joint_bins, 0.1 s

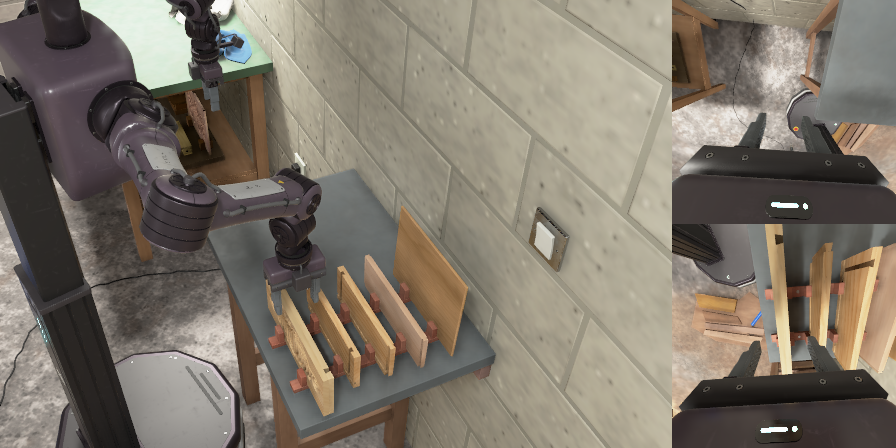R joints 53 112 -80 131 -62 -6 -149, 241 -429 187, 0 0 -100, 98 -21 0, 67. L joints 117 49 -128 114 -67 9 -41, 435 234 240, 0 0 -100, -22 -98 0, 50. Torso joints 846. Base. Camera -290 -1264 1286, 45 59 -67, 80 -60 0

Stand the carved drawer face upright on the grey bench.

123 122 122 122 137 123 125 117 128 128 128 128 128 128 128 116 128 128 128 128
